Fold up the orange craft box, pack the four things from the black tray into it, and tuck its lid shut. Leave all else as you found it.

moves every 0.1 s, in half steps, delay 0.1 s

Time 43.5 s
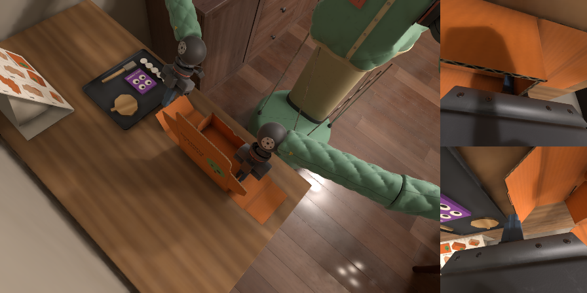C565 R477699380459582459572501431000e470625522 L541713318467588465573500431002e673644287

R543476461
R543468461499500498522
R543462461
R543462461500500500512e494494445
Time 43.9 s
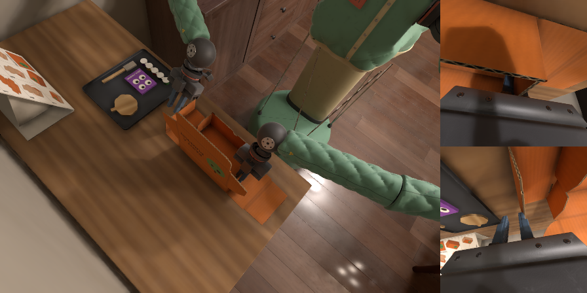C565 R485694372460582459572500431022e469625513 L541713318467588465573500432002e673644287

R543468461e494492442
R543472461500500500512e496494438
R541482462e497504442
R540488463497500500510e499506446
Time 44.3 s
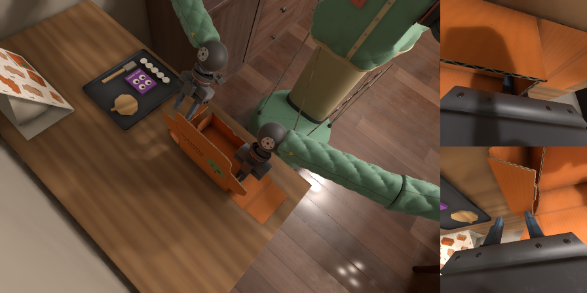C565 R494688364460582459572500431045e468624502 L541713318467588465573500432002e673644287

R536498468
R535504469500500500510
R529514476
R526518478
